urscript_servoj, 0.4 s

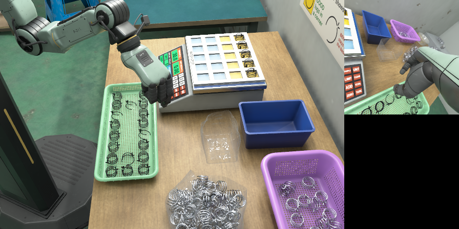R joints 90 15 106 -12 -85 17, 55 -579 150, 0 -1 -100, -34 -94 1, 21, tips 20 28 149, 20 84 150, 8 53 90, -13 48 79. Torso joints 654. Base. Camera -580 -956 822, 62 33 -71, 43 -90 -4
servoj([1.5761, 0.2644, 1.8457, -0.2015, -1.4870, 0.2957])
rq_move(209)
set_thumb([0.020, 0.028, 0.149])
set_index([0.020, 0.084, 0.150])
set_middle([0.008, 0.053, 0.090])
set_ring([-0.013, 0.048, 0.079])
set_torso([0.654])
set_base([0.000, 0.000, 0.0000])

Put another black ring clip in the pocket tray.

servoj([1.7161, 0.1068, 1.9082, -0.1728, -1.3902, 0.2605])
set_index([0.020, 0.083, 0.150])
set_middle([0.007, 0.053, 0.090])
set_base([0.000, 0.000, 0.0003])
